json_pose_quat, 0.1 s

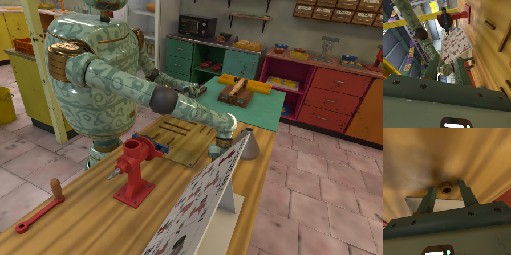R 589 -157 9, 8 -32 -94, 98 20 1, 51. L 369 158 152, 1 -100 0, 39 0 -92, 34. Base. Camera 531 -853 622, -10 85 -51, 98 18 10
{"right": {"position": [0.589, -0.157, 0.009], "rotation": [0.134, 0.623, 0.764, -0.103], "gripper": 0.051}, "left": {"position": [0.369, 0.158, 0.152], "rotation": [0.143, 0.136, 0.693, -0.694], "gripper": 0.034}, "base": [0.000, 0.000, 0.000]}

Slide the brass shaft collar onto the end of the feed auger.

{"right": {"gripper": 0.011}}
